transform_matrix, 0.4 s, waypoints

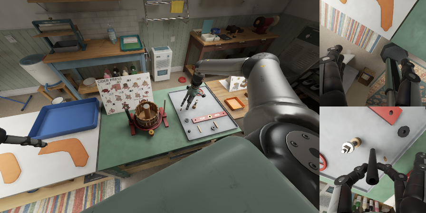R 561 -488 931, 0 0 -100, -45 89 0, 14, tips 0 -17 144, 23 94 136, 0 15 146, -23 94 136. L 406 387 1218, -6 20 -98, 24 -95 -21, 126, tips 0 76 145, 23 -74 147, 0 -74 147, -23 -74 147. Base. Head -24 52. Camera 139 -17 1593, 55 -26 -79, -41 -91 1
right matrix: -0.892 -0.451 0.002 0.561 -0.451 0.892 -0.002 -0.488 -0.001 -0.003 -1.000 0.931; gripper: 0.014; thumb: 0.000 -0.017 0.144; index: 0.023 0.094 0.136; middle: 0.000 0.015 0.146; ring: -0.023 0.094 0.136
left matrix: 0.970 0.236 -0.060 0.406 0.243 -0.950 0.198 0.387 -0.010 -0.206 -0.978 1.218; gripper: 0.126; thumb: 0.000 0.076 0.145; index: 0.023 -0.074 0.147; middle: 0.000 -0.074 0.147; ring: -0.023 -0.074 0.147
base: 0.000 0.000 0.000
head: -0.418 0.907

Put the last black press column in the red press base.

right matrix: -0.892 -0.451 0.002 0.560 -0.451 0.892 -0.003 -0.488 -0.001 -0.003 -1.000 0.957; gripper: 0.000; thumb: 0.000 0.002 0.136; index: 0.023 0.089 0.140; middle: 0.000 -0.014 0.131; ring: -0.023 0.090 0.140
left matrix: 0.970 0.236 -0.060 0.406 0.244 -0.949 0.198 0.387 -0.010 -0.207 -0.978 1.218
